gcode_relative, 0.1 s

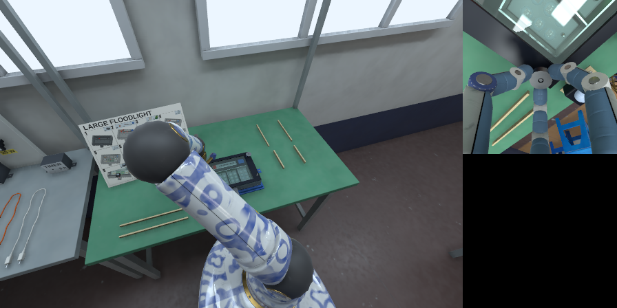R 452 124 884, 1 0 -100, -99 -16 -1, 21, tips 0 -18 146, 17 10 147, -15 10 146. Base. Camera 13 129 1606, 61 -19 -77, -29 -96 0

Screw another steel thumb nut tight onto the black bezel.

G91 G1 X0.0 Y0.0 Z0.0 A0.0 B0.0 C0.0 S5.3
